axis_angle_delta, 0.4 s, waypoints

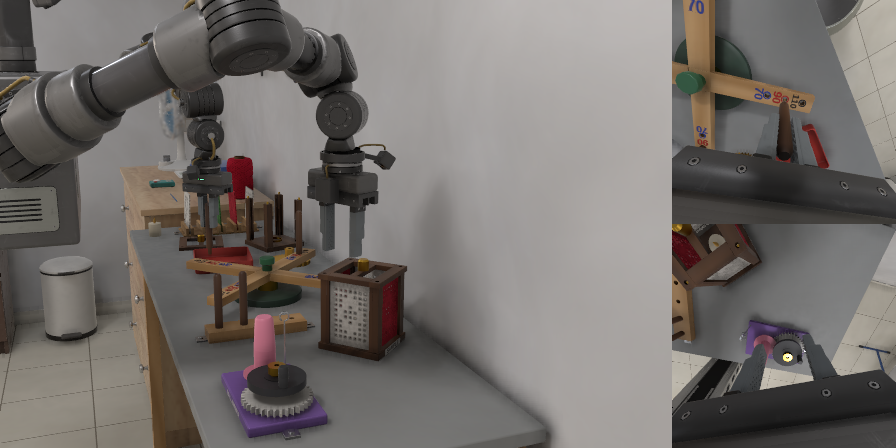R 527 -324 250, 0 0 -100, 46 -89 0, 48. L 413 296 163, 0 0 -100, -72 69 0, 15. Base. Camera 159 -1358 541, 32 92 -23, 94 -33 0

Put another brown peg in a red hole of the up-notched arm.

right position: 0.0 0.0 0.0
left position: -0.1 0.1 -0.8; gripper: 0.0
base: 0.0 0.0 0.0
